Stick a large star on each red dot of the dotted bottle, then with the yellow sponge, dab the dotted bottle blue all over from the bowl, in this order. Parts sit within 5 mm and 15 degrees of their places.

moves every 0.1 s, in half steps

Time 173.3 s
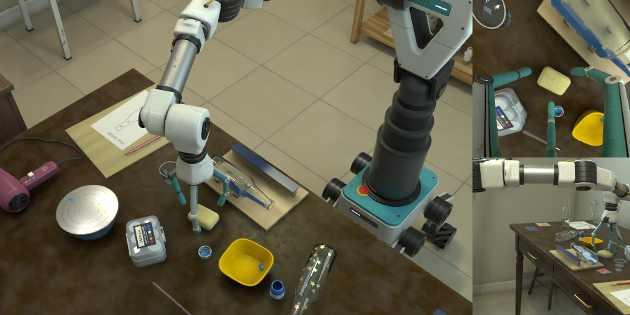C548 R473765445500600501583501445091t500447699i545526699m455526699e490668529

R503522501498500501500
R503510501
hold
hold
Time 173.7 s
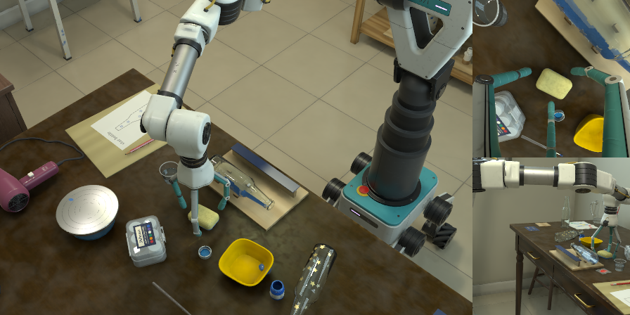C548 R473768445500600500583500445091t500447699i545526699m455526699e490670530

hold
Rt500506500i495497500m505497500
Rt500511500i490494500m510494500
Rt500512500i490494500m511494500
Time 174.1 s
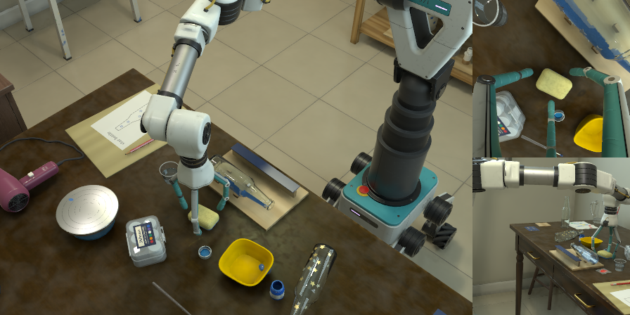C548 R473768445500600500583500445080t500453699i540523699m460523699e490670530

Rt500512500i490494500m510494500
Rt500512500i490494500m510494500
Rt500512500i490494500m510494500
Rt500511500i490494500m510494500
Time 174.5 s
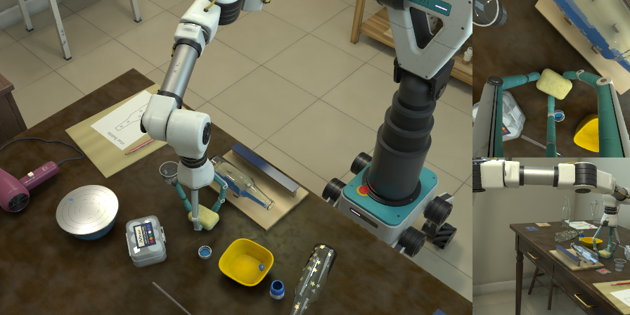C548 R473768445500600500583500445051t500469699i528516700m472516699e490670530

Rt500504499i494497499m505497499
Rt500511497i485492496m514492496
Rt500517495i478487493m522488493
R502494499t500517495i478488493m522488493
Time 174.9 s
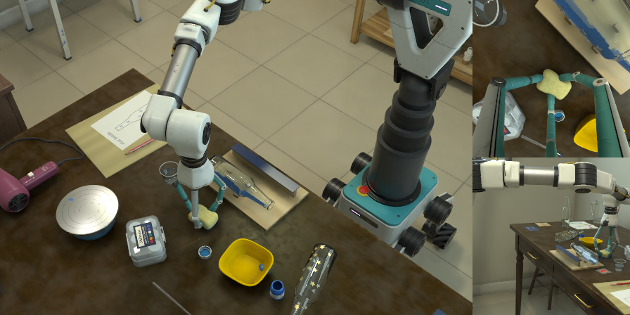C548 R473768445500600500583500445032t500477698i520511698m480511698e490670530

R504486498t500514496i482490494m518490494
R506466495t500512497i484491495m515491495
R513442489t500509499i488493497m512493497
R520418477t500506500i491495498m509496498
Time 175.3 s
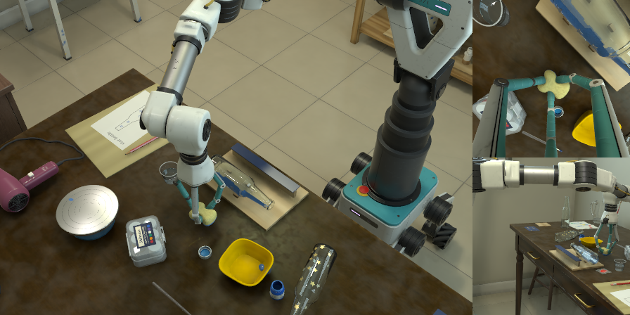C548 R473763444500600500583500445021t500483697i515508697m485508697e490668530

R529402463t500503500i494497499m506497499
R540408446t500503500i496498499m504498499
R554428429t500502500i497499499m503499500
R565454412t500502500i497499499m503499500
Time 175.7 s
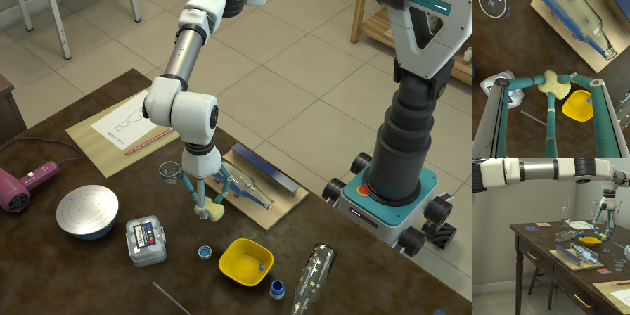C548 R479748436500600500583500445028t500480699i518510699m482510699e494661523

R575476400t500502500i497499500m503499500
R576490397t500502500i497498499m503498499
R574496398500498500500t500502500i497498499m503498499
R563498415m503498499
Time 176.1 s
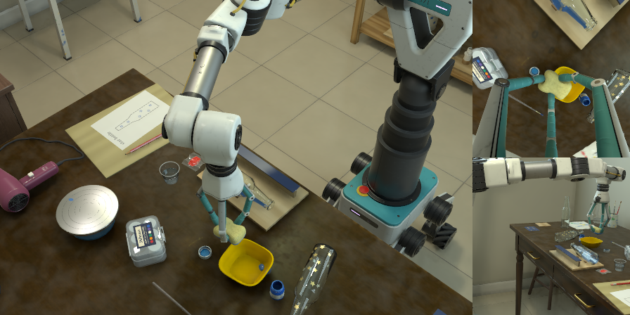C548 R491745418500600501584500445034t500478700i521512700m479512700e506663506

R547500438t500502499i496498499
R529498463i496498499
Rm504498499
hold
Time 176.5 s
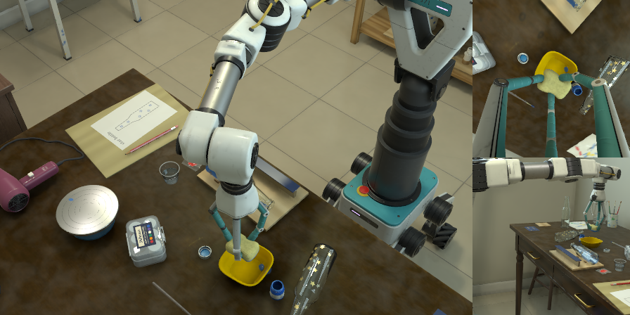C548 R497746409500600501584500446036t500477700i522513700m479512700e513666497

hold
Rm504498499
hold
R505506502498504501500i496498499
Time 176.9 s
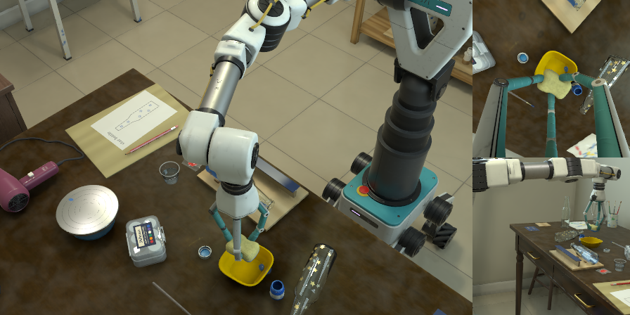C548 R497746409500600500584500446036t500477700i522513700m478513700e513666497

R505524502500510500500
R504548504500516500500
R504570504500520500500
R504578504500518500500
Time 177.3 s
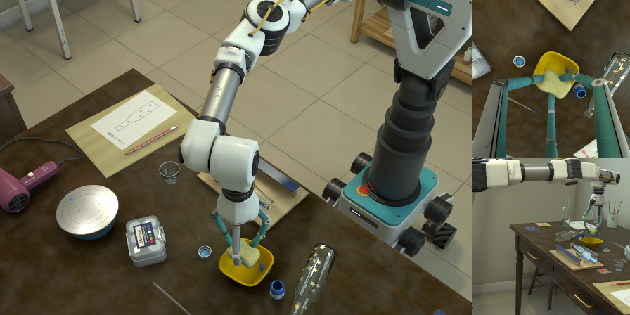C548 R497753409500600500579500439037t500477700i522513700m478513700e513669497

R504576503
R503564501
R503550501
R503534501
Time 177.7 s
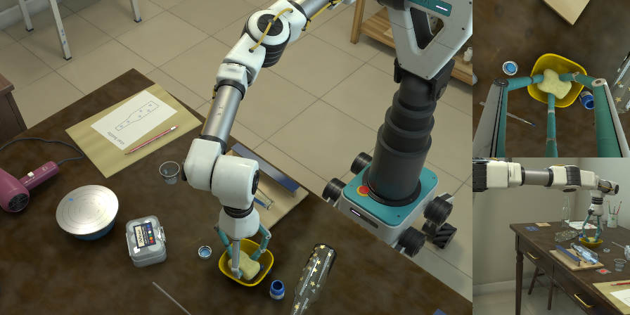C548 R498765409500600500576500435037t500477700i522513700m478513700e514676496

R503522501
R503512501
hold
hold
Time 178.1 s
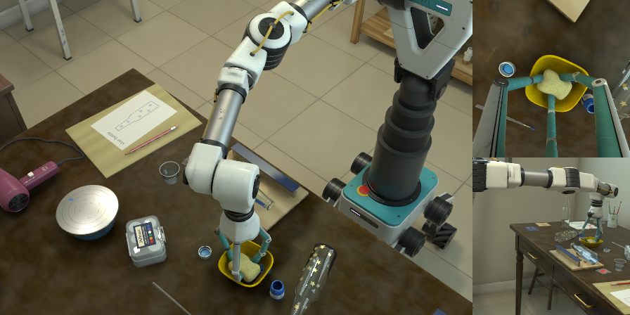C548 R498768409500600500576500435035t500477699i522513700m479513700e514678496

hold
R502494504
R502476504t500502500
R502450504
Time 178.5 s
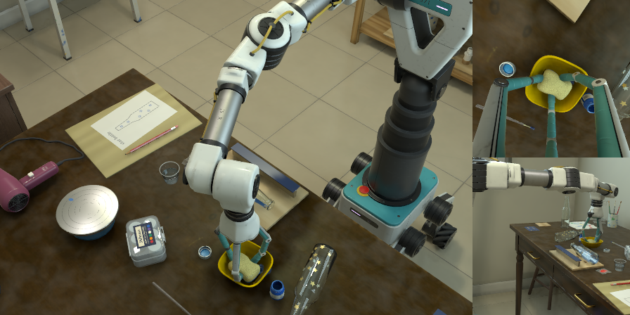C548 R498767409500600500576500435036t500477700i522513700m478513700e514677496

R504422503
R505410502
R505418502
R503440501
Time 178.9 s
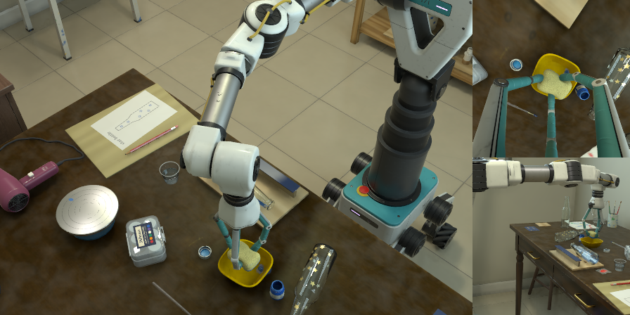C548 R498754409500600500576500435037t500476700i522513700m478513700e512670498

hold
R503486501
hold
hold
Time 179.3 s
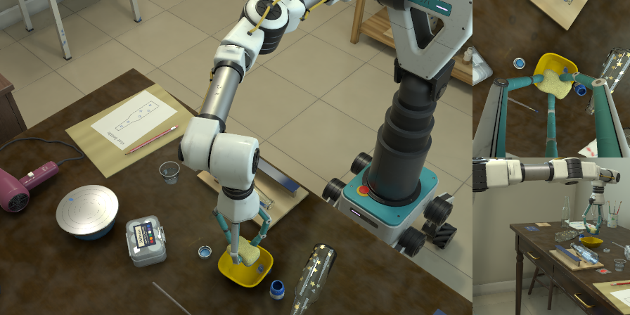C548 R498750409500600500576500435037t500476700i522513700m478513700e513668498

hold
R503496523507502501500
R504492545513502500500e493488508
R504488576523502497500
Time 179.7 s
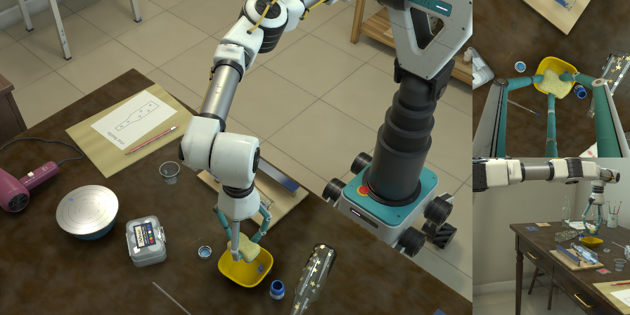C548 R498750413500600504576502435037t500476700i522513700m478513700e512666499

R505482600531502496500
R506484615537502493500
R506482620539502494500
R507482622539502494500
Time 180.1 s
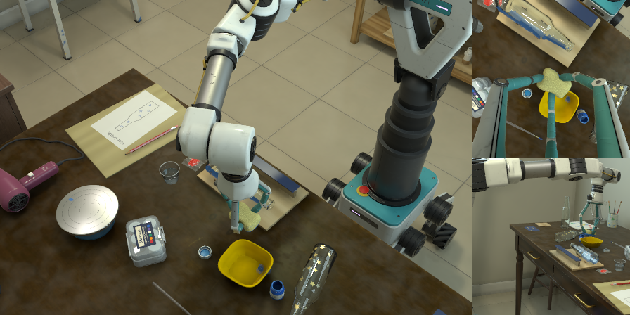C548 R499747432503597523575512435037t500476700i522513700m478513700e507662504

R508486614538504492500
R504496594534504488500
R503510564530506479500
R498526532526506471500
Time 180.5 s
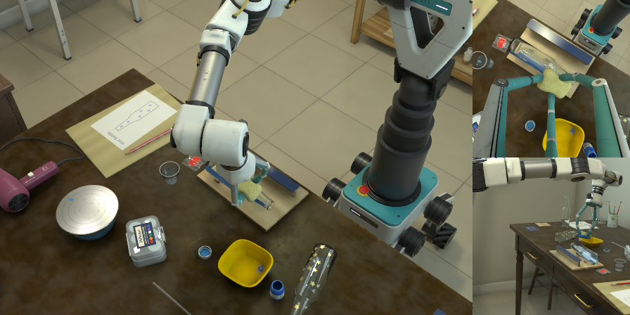C548 R500746451511590541575520437037t500476700i522513700m478513700e504663508

R497536508521508465500
R499536498515508468500
R504530498510506475500
R513532507e528544475
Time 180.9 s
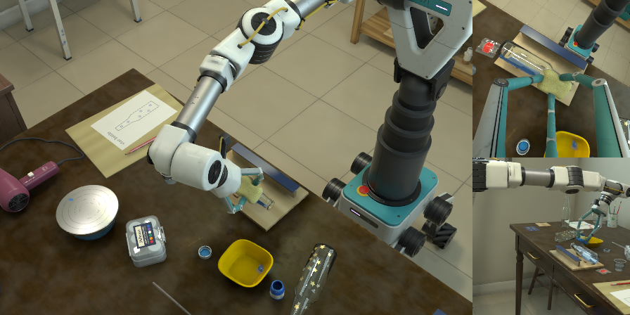C548 R500751452530582549575511435037t500476700i522513700m478513700e511678499

R520538517e496516504
R518530518
R511512513
R499484498
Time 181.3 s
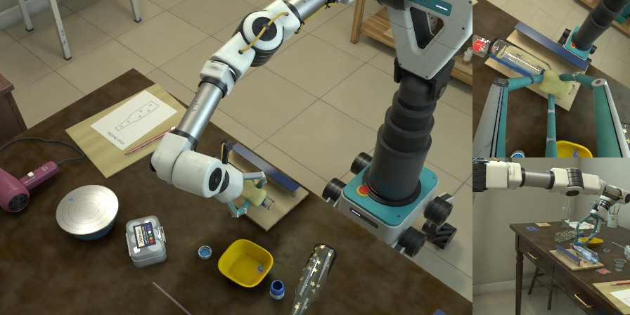C548 R502756454532581550575510435037t500477700i522513700m478513700e510678500

R487466491496502502500
R467462505493504499500
R450468529490508494500
R442484554490510489500
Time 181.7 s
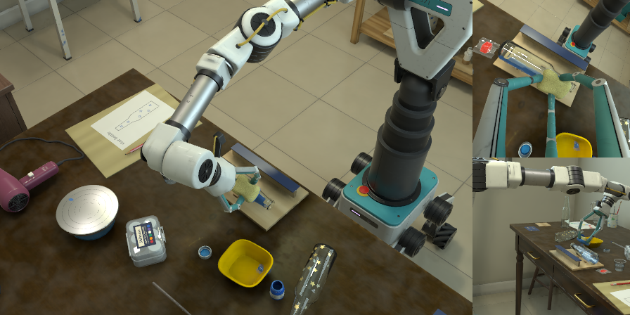C548 R497751454534582547574508433037t500476700i522513700m478513700e508676502

R445498561490512489500
R471514550492508493500
R495524536
R512520519
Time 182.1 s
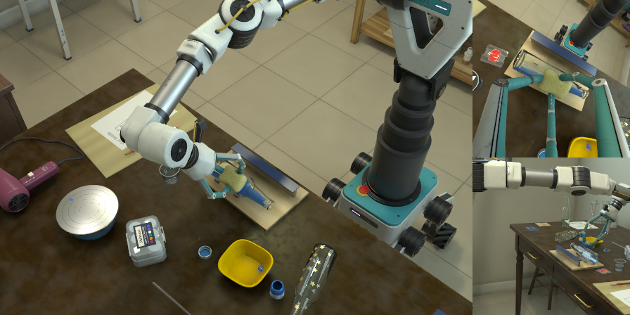C548 R491753463540582541571500429037t500476700i522513700m478513700e499675514

R510508506502500499500
R497492495503500496500
R486480489506500495500
R468478507
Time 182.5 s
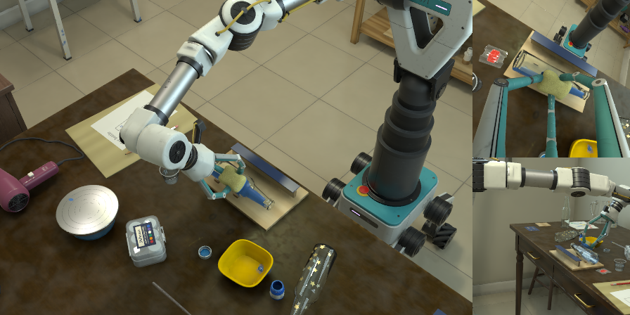C548 R490753463542581542571500429037t500476700i522513700m478513700e501677511

R452480533
R440490559
R442500567
R470514555
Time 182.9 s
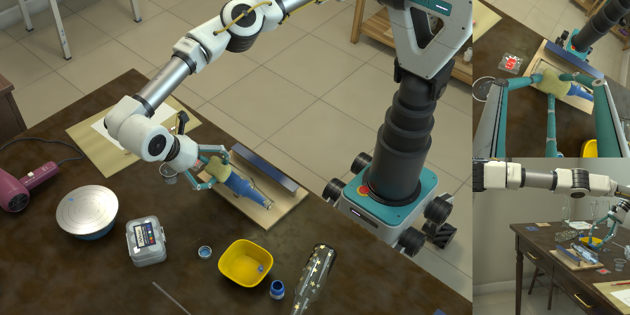C548 R481751470543580542570500429037t500476700i522513700m478513700e499678514

R497524539
R512520521
R511506508
R504486498494500505500
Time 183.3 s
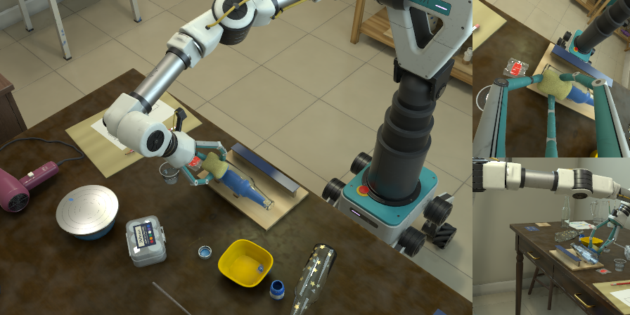C548 R480754475542580543571500429037t500476700i522513700m478513700e496677519

R498468496488500513500
R502462504480500519500
R510466511476500523500
R519474515471500528500e461430606
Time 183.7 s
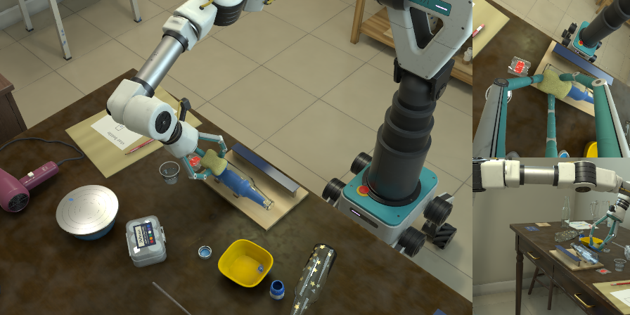C548 R479750474534587535571501429037t500476700i522513700m478513700e490668530

R523480520470500529500
R526484521470500529500
R527488522470500529500
R526488521471500528500
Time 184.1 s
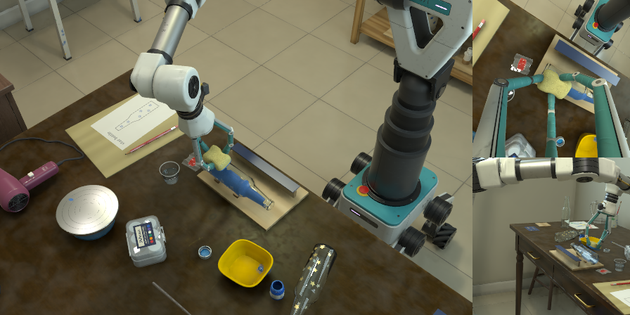C548 R481749477517597518571501429037t500476700i522513700m478513700e485657549

R526490521470500526500
R527496522470500526500
R524504521470500526500
R518518513480500519500
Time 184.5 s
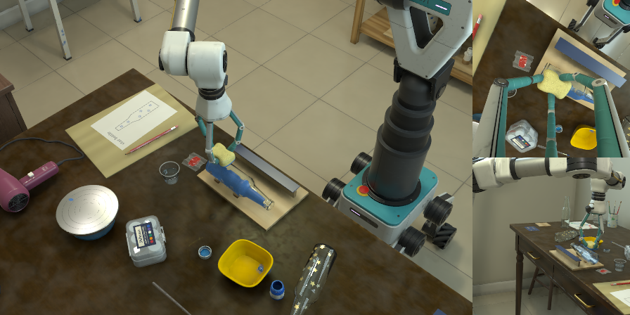C548 R484748479500600501571501429037t500476700i522513700m478513700e484653565

R510530506
R504526500
R502512499
R503486501
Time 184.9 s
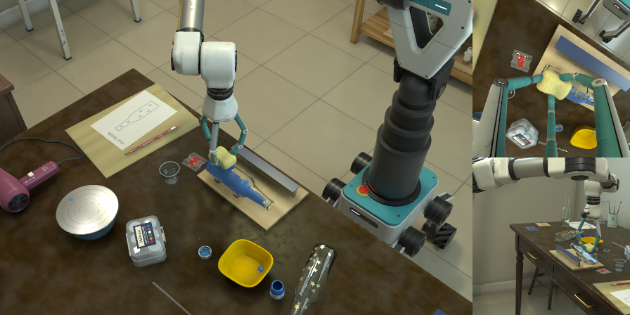C548 R485752480496600496571500429037t500476700i522513700m478513700e484655568

R504470503
R503470501
hold
hold
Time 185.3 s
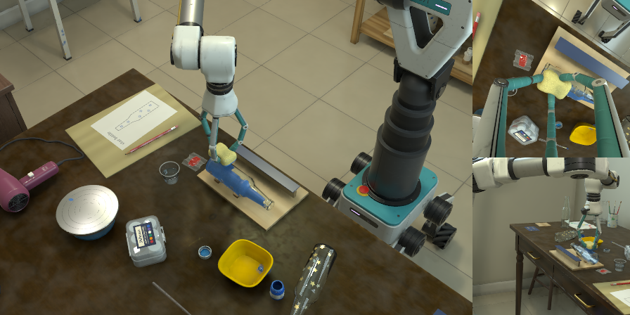C548 R485749480496600496571500429037t500476700i522513700m478513700e484653569

hold
R525494479
R550492457e504490453
R566496440e506488432
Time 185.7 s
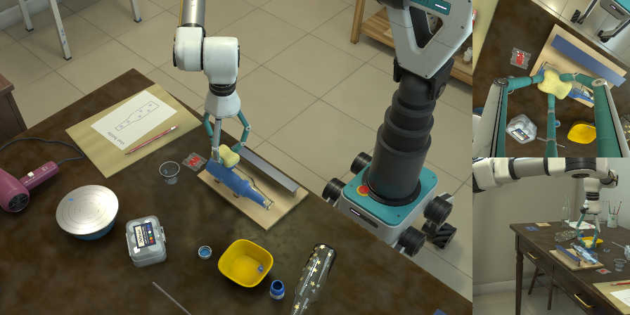C548 R488748477496600497571500429037t500476700i522513700m478513700e485653565

R565504438e508490431
R546520457e505504451
R524530477
R508526494
